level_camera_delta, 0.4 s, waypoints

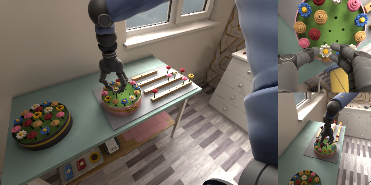R -127 444 515, 0 100 0, 99 0 -15, 26, tips 0 -24 176, 15 24 178, -15 24 177. Base. Camera 595, 0 68 73, 100 0 0

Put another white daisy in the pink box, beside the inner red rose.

R499530501500500500485t500514495i500487496m500489496
